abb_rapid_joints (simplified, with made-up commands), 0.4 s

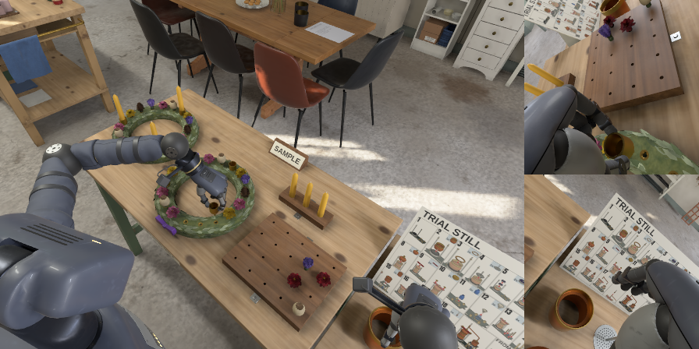R joints 92 82 -65 119 81 -83 37, 469 -363 216, 0 0 -100, 100 0 0, 96, tips 15 -12 123, 21 106 124, 4 106 125, -13 107 122, -28 104 102. L joints 72 62 -67 114 98 -65 -20, 473 184 90, 0 0 -100, -37 93 0, 14, tips 15 -27 124, 15 -65 125, 7 -45 63, -10 -43 56, -22 -42 51. Torso joints 648. Base. Camera 104 -287 869, 53 42 -73, 65 -76 4
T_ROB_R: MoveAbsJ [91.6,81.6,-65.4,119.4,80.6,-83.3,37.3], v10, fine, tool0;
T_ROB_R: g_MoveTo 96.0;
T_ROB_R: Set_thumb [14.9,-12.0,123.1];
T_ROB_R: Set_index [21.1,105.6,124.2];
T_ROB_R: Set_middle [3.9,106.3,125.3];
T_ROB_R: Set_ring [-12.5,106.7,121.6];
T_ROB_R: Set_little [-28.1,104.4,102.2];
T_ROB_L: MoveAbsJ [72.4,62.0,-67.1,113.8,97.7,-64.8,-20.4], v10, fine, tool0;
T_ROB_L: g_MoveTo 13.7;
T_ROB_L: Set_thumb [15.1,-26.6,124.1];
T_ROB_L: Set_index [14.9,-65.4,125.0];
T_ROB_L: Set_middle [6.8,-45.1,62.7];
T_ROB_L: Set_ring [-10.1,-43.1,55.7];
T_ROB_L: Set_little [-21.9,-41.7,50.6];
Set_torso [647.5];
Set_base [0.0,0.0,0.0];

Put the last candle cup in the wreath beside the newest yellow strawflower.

T_ROB_L: MoveAbsJ [70.2,61.9,-68.0,114.0,95.8,-62.7,-20.8], v50, fine, tool0;
T_ROB_L: g_MoveTo 0.0;
T_ROB_L: Set_thumb [15.4,-34.1,122.8];
T_ROB_L: Set_index [16.0,-58.2,123.8];
T_ROB_L: Set_ring [-10.2,-43.4,55.5];
T_ROB_L: Set_little [-21.5,-41.7,50.6];
Set_base [0.1,0.0,0.0];
